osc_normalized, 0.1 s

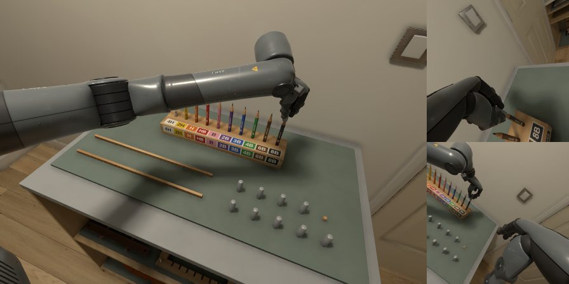R 565 -279 332, 0 1 -100, 92 38 0, 96, tips 17 -13 122, 29 106 123, 6 107 125, -18 107 121. L 759 46 189, 5 4 -100, -96 26 -4, 6, tips 17 -36 124, 24 -58 125, 6 -61 124, -13 -42 58. Base. Camera 209 -131 562, 56 46 -69, 66 -75 4

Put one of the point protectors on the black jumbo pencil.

[0.000, 0.000, 0.000, 0.000, 0.000, 0.000, -1.00, 0.000, 0.000, 0.000, 0.000, 0.000, 0.000, 0.000, 0.000, 0.000, 0.000, 0.000, 0.000, -0.005, 0.000, -0.027, 0.000, 0.000, 0.000, 1.00, 0.000, 0.000, 0.000, 0.000, 0.000, 0.000, 0.000, 0.000, 0.000, 0.000, 0.000, 0.000, 0.000, 0.000, 0.000]
